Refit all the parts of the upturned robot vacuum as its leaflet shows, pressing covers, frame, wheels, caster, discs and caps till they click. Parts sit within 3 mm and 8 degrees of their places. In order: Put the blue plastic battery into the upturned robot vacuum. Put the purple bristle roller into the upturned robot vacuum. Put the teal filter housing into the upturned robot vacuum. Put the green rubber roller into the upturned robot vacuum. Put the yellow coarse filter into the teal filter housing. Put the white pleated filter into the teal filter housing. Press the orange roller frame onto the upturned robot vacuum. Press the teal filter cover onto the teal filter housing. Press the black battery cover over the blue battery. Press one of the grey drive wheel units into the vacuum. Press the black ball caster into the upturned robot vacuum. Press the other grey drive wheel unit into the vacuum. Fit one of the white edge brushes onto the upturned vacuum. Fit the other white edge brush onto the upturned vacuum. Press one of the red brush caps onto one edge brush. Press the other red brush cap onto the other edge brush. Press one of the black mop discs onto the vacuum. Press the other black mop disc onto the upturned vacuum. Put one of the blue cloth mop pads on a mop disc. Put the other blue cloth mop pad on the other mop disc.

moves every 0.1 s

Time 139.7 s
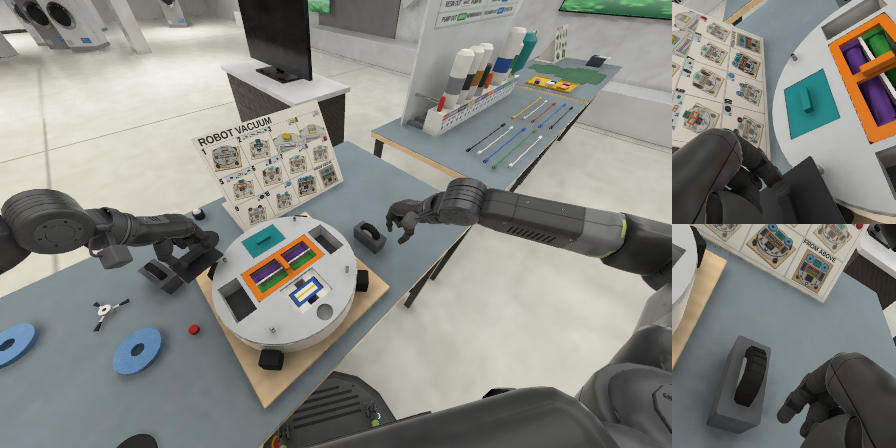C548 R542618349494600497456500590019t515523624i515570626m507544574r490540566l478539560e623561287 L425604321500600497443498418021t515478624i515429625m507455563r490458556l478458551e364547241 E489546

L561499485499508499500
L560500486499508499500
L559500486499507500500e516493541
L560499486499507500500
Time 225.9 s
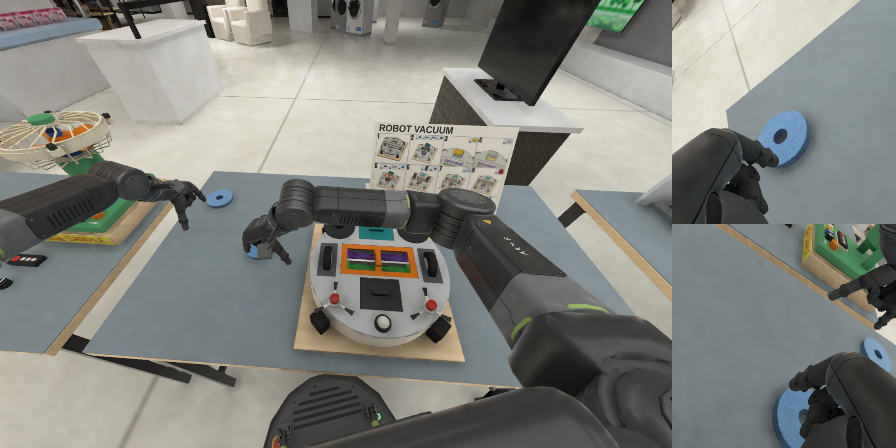C548 R457619332501600500405501531071t515488623i515606624m506543574r490540566l479539559e559575322 L395619371500600500494500400072t515512623i515394624m506457574r490460566l479461559e379554272 E489546

B507518483
B512531470
B516540460
B519547453
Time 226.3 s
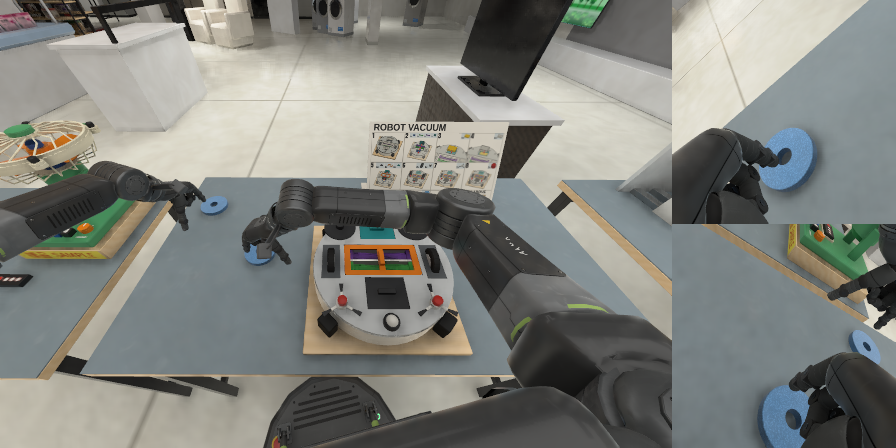C548 R456619333500600500405500531071t515488623i515606624m506543574r490540566l479539559e557575323 L394619372500600500494500400072t515512623i515394624m506457574r490460566l479461559e378554272 E488546

B520550450
B520550451
B518544456
B514535465
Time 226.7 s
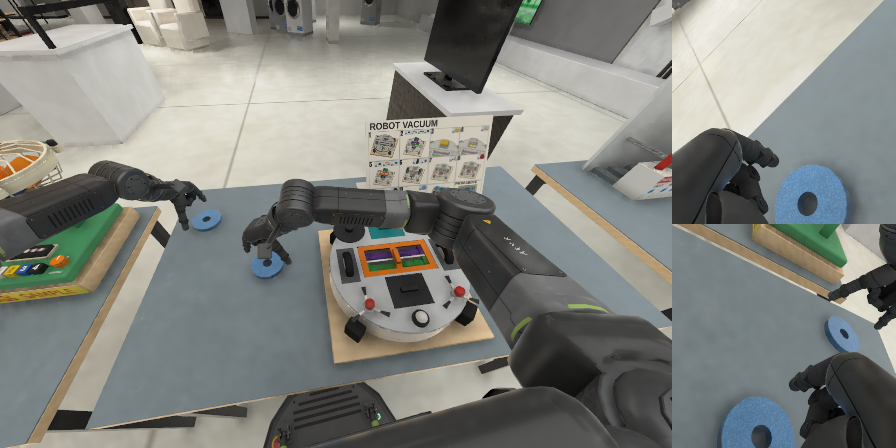C548 R457619333501600500405501531071t515488623i515606624m506543574r490540566l479539559e560575322 L396620372501600500494500400072t515512623i515394624m506457574r490460566l479461559e380554272 E489546

B509524476
B504510489
hold
hold
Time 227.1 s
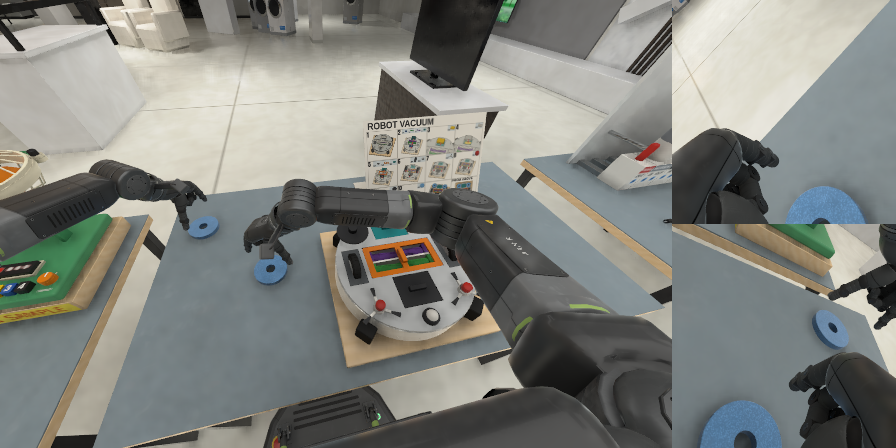C548 R458619332501600500405501531071t515488623i515606624m506543574r490540566l479539559e561575322 L396619371500600500494500400072t515512623i515394624m506457574r490460566l479461559e380553272 E489546

L501498499500500500500
hold
hold
hold
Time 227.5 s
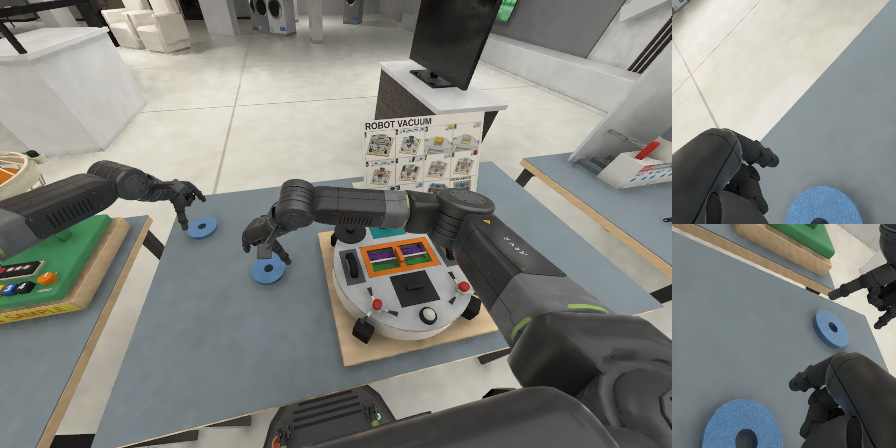C548 R457619332501600500405501531071t515488623i515606624m506543574r490540566l479539559e558575322 L395619371501600500494500400072t515512623i515394624m506457574r490460566l479461559e379554272 E489546

hold
hold
hold
hold
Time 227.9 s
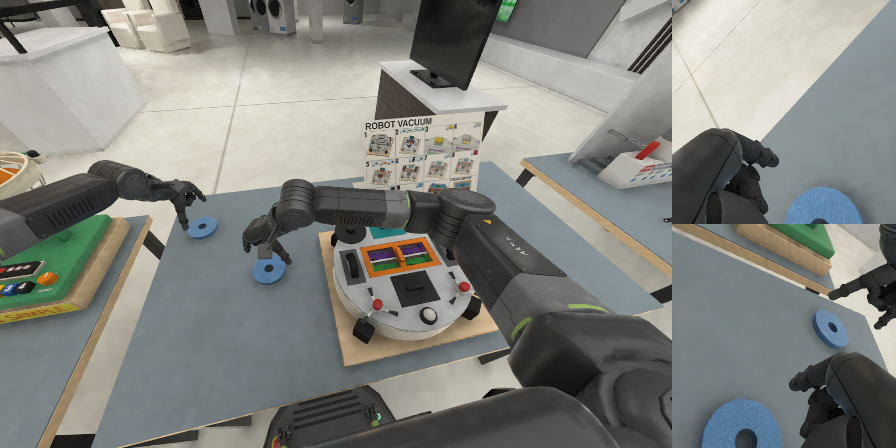C548 R457619332501600500405501531071t515488623i515606624m506543574r490540566l479539559e558575322 L395619371500600500494500400072t515512623i515394624m506457574r490460566l479461559e379554272 E489546

hold
hold
hold
hold
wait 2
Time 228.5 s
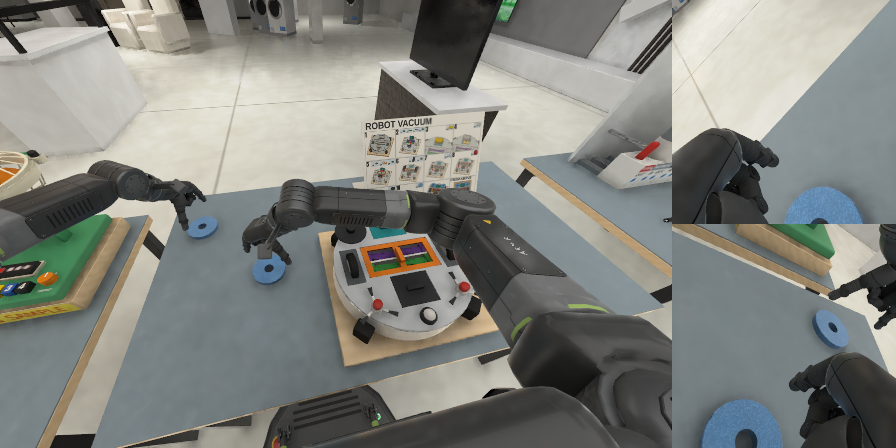C548 R457619332501600500405501531071t515488623i515606624m506543574r490540566l479539559e559575322 L395619371501600500494500400072t515512623i515394624m506457574r490460566l479461559e379554272 E489546

R499507499
R497516499
R497521498
R497520499
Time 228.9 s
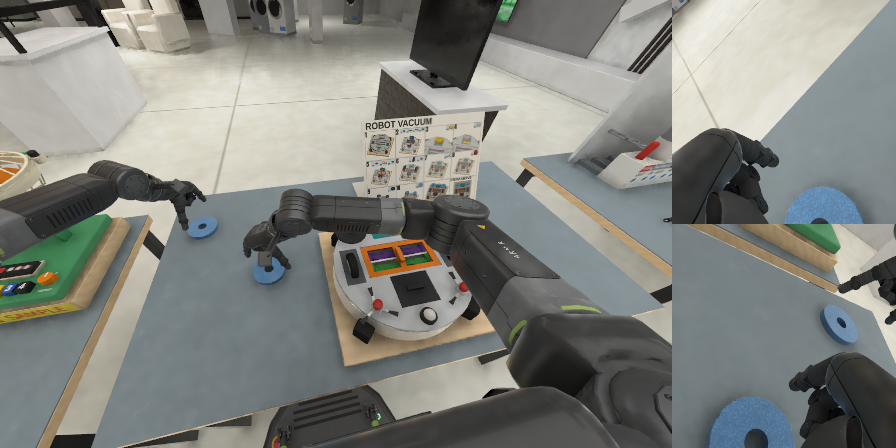C548 R456626332501600500405501531071t515488623i515606624m506543574r490540566l479539559e557578321 L395619371501600500494500400072t515512623i515394624m506457574r490460566l479461559e379554272 E489546

R498518498500500501500
R500517499t500508502i500498501
R502513500t500510501i500496501
R502510500t500509501i500496501
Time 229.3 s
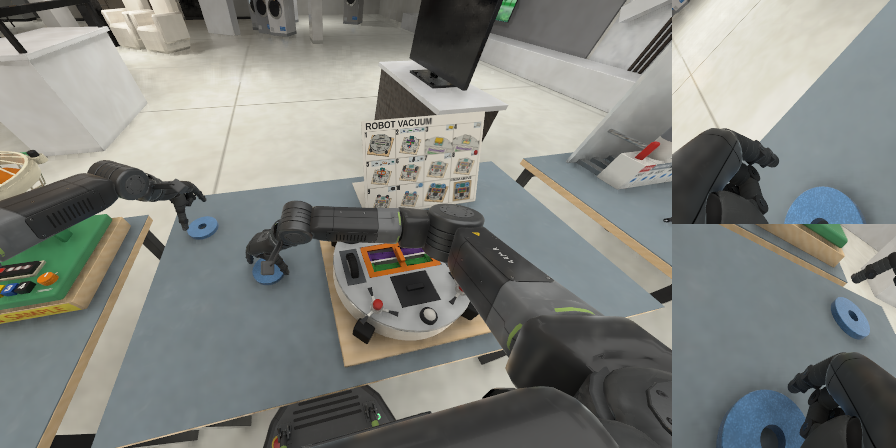C548 R455633332500600500405500531062t515496624i515602625m506543574r490540566l479539559e557582320 L395619371500600500494500400072t515512623i515394624m506457574r490460566l479461559e379554272 E489546

R501506499t500505500i500494501
Rt500501500i500493500
R501500499t500502501i500497501
Rt500509501i500494502m500500499r500500499l500500499
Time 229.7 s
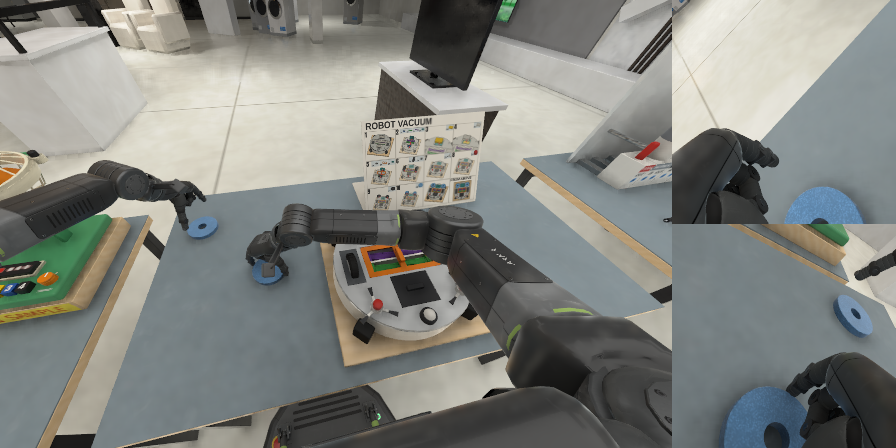C548 R455634332500600500405500531059t515497624i515599625m506543574r490540566l479539559e557583320 L395619371501600500494500400072t515512623i515394624m506457574r490460566l479461559e379554272 E489546

Rt501516501i500489502m500500497r500500497l501500497
Rt501518501i501485502
Ri500484502m500500497r500500497l501501497
Rm500500497r500500497l501500498
R501498499m500500497l500500498
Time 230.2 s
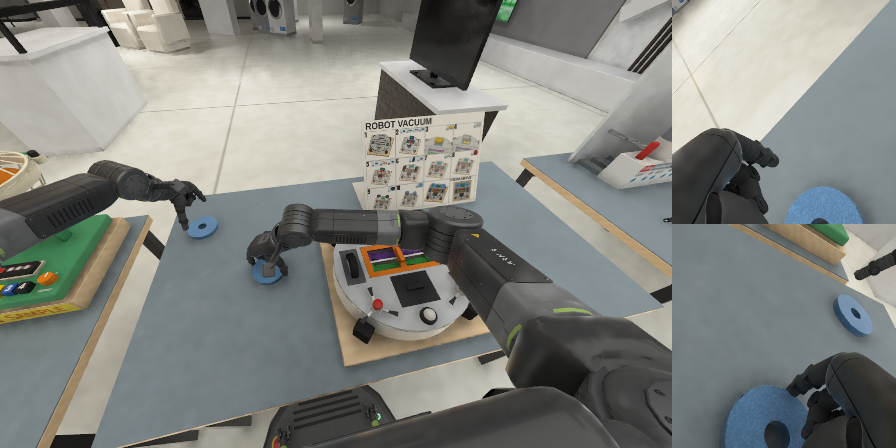C548 R455634332500600500405500531057t515499625i515598625m506544570r490540562l479540556e557583320 L395619371501600500494500400072t515512623i515394624m506457574r490460566l479461559e379554272 E489546

R501489499m500500497r500500497l500500498
R505478500
R518471504t500516501m500500497r500501497l500501498
R532470508e530481504
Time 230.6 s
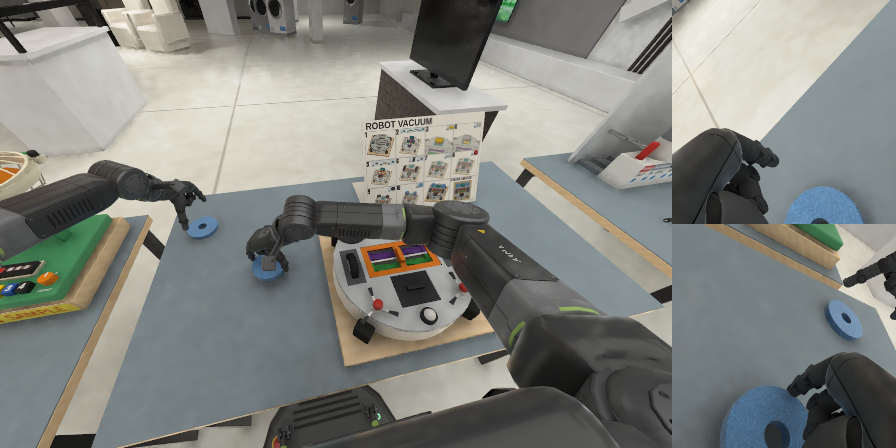C548 R458627333500600500405500531057t515500625i515598625m506544567r491540559l479540553e560579321 L395619371501600500494500400072t515512623i515394624m506457574r490460566l479461559e379554272 E489546

R545469511m500500497l500501498e541479502
R551468513r499501499e544479498
R554468513500500500500
R554469513m500501498r499501499l500501499
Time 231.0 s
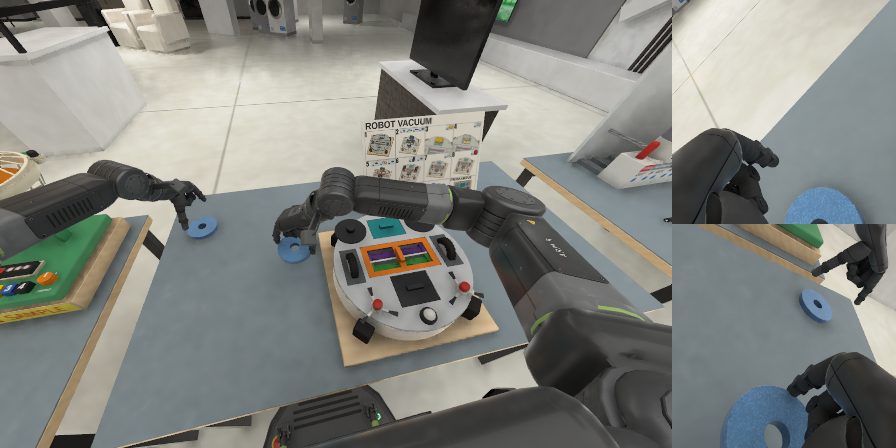C548 R478614338499600500405499531057t515500625i515598625m506544564r490541557l478541551e579571319 L395619371500600500494500400072t515512623i515394624m506457574r490460566l479461559e379554272 E489546

R555472514
R557475514
R559483515r500501499
R560492515e541491475
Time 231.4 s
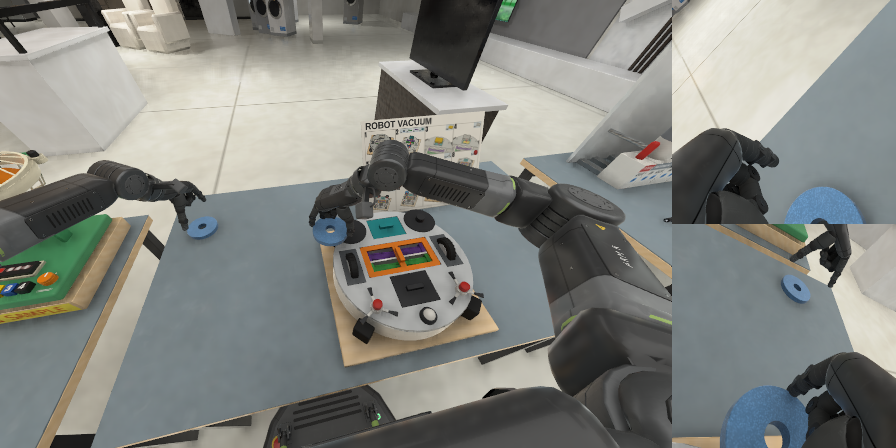C548 R501604344499600500405499531057t515499625i515598625m506545562r490542556l478542551e598565312 L395619371501600500494500400072t515512623i515394624m506457574r490460566l479461559e379554272 E489546

R561497515e540491472
R562498516
R561499516
R561500516
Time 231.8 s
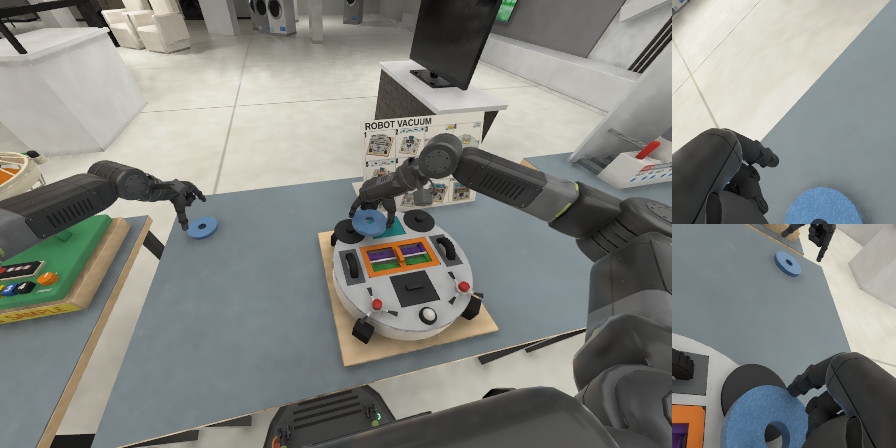C548 R527604351499600500405499531057t515499625i515598625m506545562r490543556l478542551e613562300 L395619371500600500494500400072t515512623i515394624m506457574r490460566l479461559e378554272 E489546

R560499515
R559499515
R553499513
R545500511
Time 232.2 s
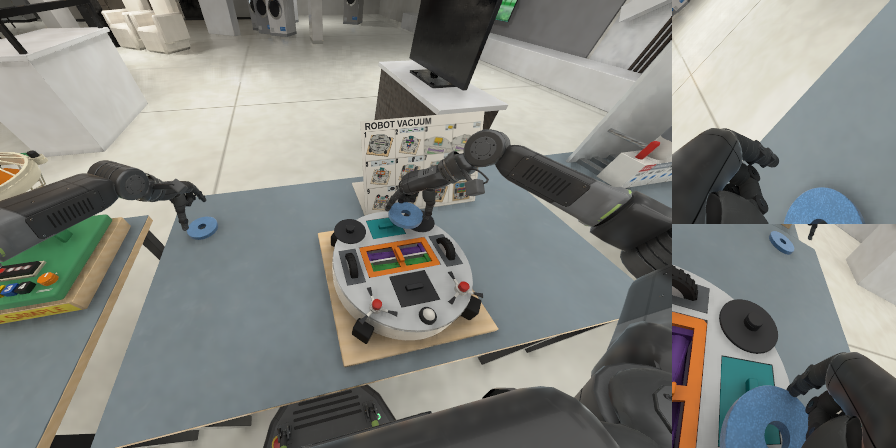C548 R551604357499600500405499531057t515499625i515598625m506545562r490543556l478542551e621561290 L395619372500600500494500400072t515512623i515394624m506457574r490460566l479461559e378554272 E489546

R535502508
R524503506
R513503503
Re501496499
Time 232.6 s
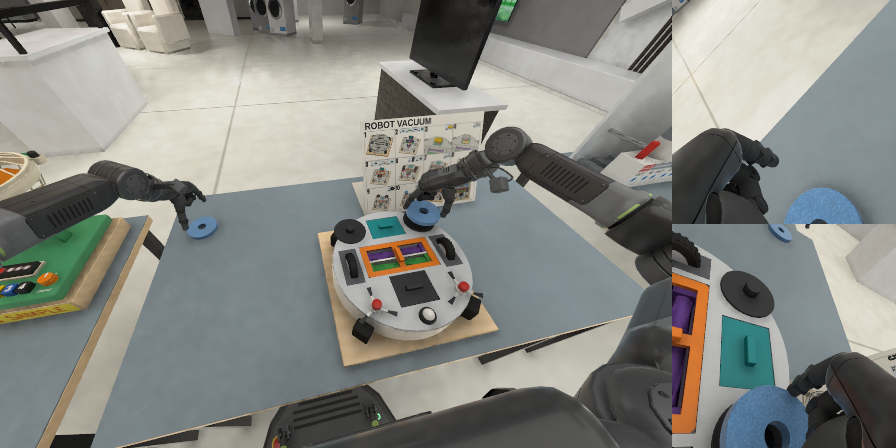C548 R562605360499600500405499531057t515499625i515598625m506545562r490543556l478542551e622561287 L395619372500600500494500400072t515512623i515394624m506457574r490460566l479461559e378554272 E489546

hold
hold
hold
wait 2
R498499499t499516500i501485502
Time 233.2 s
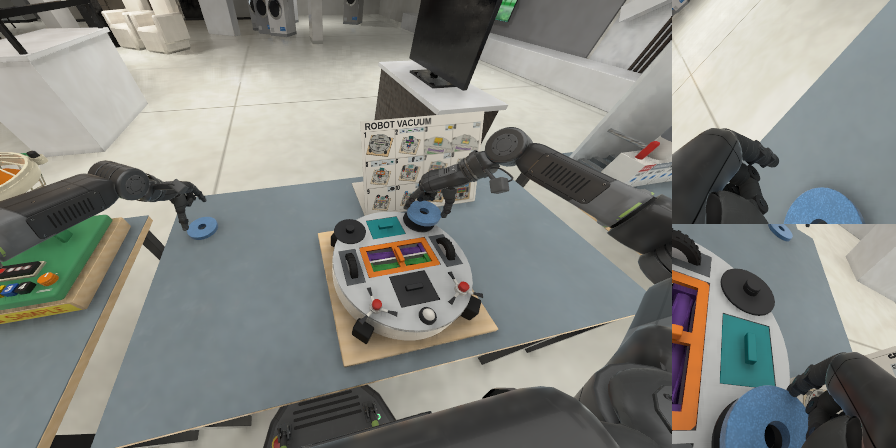C548 R562606360500600500405500531057t515499625i515598625m506545562r490543556l478542551e622560287 L395619372500600500494500400072t515512623i515394624m506457574r490460566l479461559e378554272 E489546

hold
hold
hold
hold
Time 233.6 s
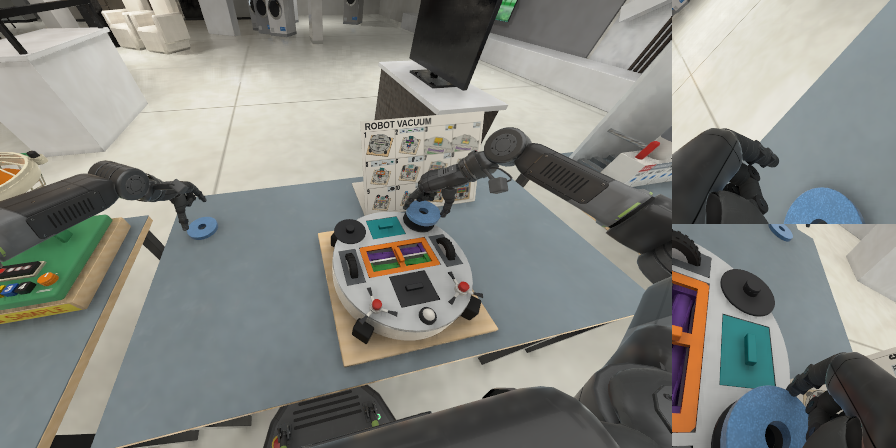C548 R562606360500600500405500531057t513500624i515599625m506545562r490543556l478542551e622560288 L395619372500600500494500400072t515512623i515394624m506457574r490460566l479461559e378554272 E489546

R498502499 L499507498
R497506499499500500500t502516501 L497516498
R497507499 L496522497
R499506500 L496520498500499500500
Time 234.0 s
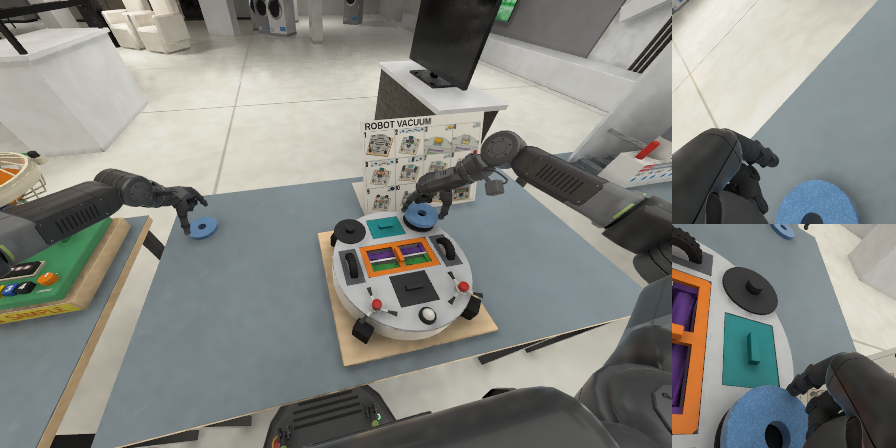C548 R561608360500600499405500531057t514500624i515598625m506545562r490543556l478542551e622560288 L394625371500600500494500400072t515512623i515394624m506457574r490460566l479461559e379557272 E489546

R500505500 L498518498
R500505499 L500517499t500493502i500502501
R500504498 L500514499t500491501i500504501
R499504498 L499510499t500492501
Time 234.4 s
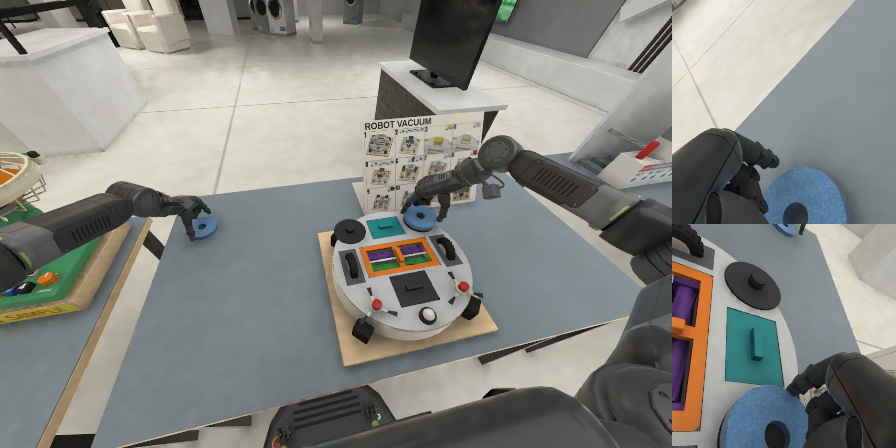C548 R561610360500600499405500531057t514500624i515598625m506545562r490543556l478542551e622561288 L394633371500600499495499400064t515507625i515397625m506457574r490460566l479461559e380561273 E489546

R499502499 L499505499t500496500i500505501
L500502499t500496500i500502500
Lt500496501i500499500
Lt500490502i500504501m500500497r500500498l500499498
